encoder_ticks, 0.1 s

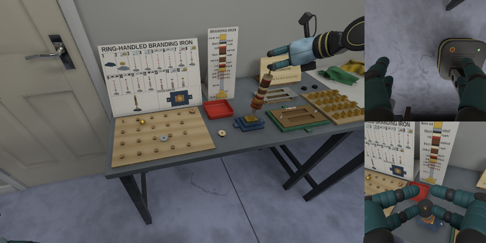R joints 51 79 -27 96 95 -60 82, 583 -402 1061, 75 32 -57, 35 -93 -6, 13, tips 19 -15 109, 19 14 109, -19 17 110, -19 -17 110. L joints 85 114 -105 143 -105 76 -59, 251 369 789, 0 0 -100, 0 -100 0, 112, tips 19 66 131, 19 -66 131, -19 -66 131, -19 66 131. Torso joints 600. Base. Head -12 45. Camera 131 -17 1303, 69 -15 -71, -21 -98 0
2625,2944,1735,3137,3133,1364,2983,13,19,-15,109,19,14,109,-19,17,110,-19,-17,110,3011,3343,850,3680,852,2916,1378,112,19,66,131,19,-66,131,-19,-66,131,-19,66,131,600,0,0,2048,1912,2559

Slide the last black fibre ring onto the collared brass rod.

2621,2947,1735,3141,3134,1369,2985,13,19,-15,109,19,15,109,-19,-1,95,-19,1,96,3011,3343,850,3680,852,2916,1378,112,19,66,131,19,-66,131,-19,-66,131,-19,66,131,600,0,0,2048,1913,2559
